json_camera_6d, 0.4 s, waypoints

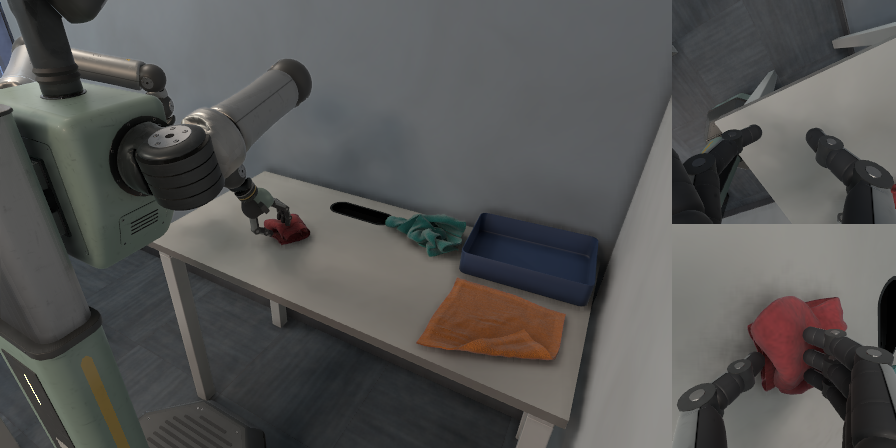R -179 4 1315, 40 58 71, 68 -71 19, 36, tips 0 -28 145, 23 26 146, 0 26 146, -23 26 146. L -495 -133 1374, 2 85 52, 88 -26 40, 42, tips 0 31 145, 23 -103 129, 0 -29 147, -23 -103 129. Base. Camera 726, -1 -85 -52
{"right": {"position": [-0.179, 0.004, 1.315], "rotation": [-0.617, -0.408, 0.673, 0.678, -0.709, 0.193], "gripper": 0.036, "thumb": [0.000, -0.028, 0.145], "index": [0.023, 0.026, 0.146], "middle": [0.000, 0.026, 0.146], "ring": [-0.023, 0.026, 0.146]}, "left": {"position": [-0.495, -0.133, 1.374], "rotation": [-0.475, -0.454, 0.754, 0.880, -0.260, 0.398], "gripper": 0.042, "thumb": [0.000, 0.031, 0.145], "index": [0.023, -0.103, 0.129], "middle": [0.000, -0.029, 0.147], "ring": [-0.023, -0.103, 0.129]}, "base": [0.000, 0.000, 0.000]}

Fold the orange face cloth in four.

{"right": {"position": [-0.192, 0.005, 1.304], "rotation": [-0.597, -0.408, 0.690, 0.762, -0.558, 0.329], "gripper": 0.039, "thumb": [0.000, -0.030, 0.145], "index": [0.023, 0.028, 0.146], "middle": [0.000, 0.028, 0.146], "ring": [-0.023, 0.027, 0.146]}, "left": {"position": [-0.495, -0.134, 1.373], "rotation": [-0.475, -0.454, 0.754, 0.880, -0.259, 0.398], "gripper": 0.042, "thumb": [0.000, 0.031, 0.145], "index": [0.023, -0.102, 0.129], "middle": [0.000, -0.029, 0.146], "ring": [-0.023, -0.102, 0.129]}, "base": [0.000, 0.000, 0.000]}
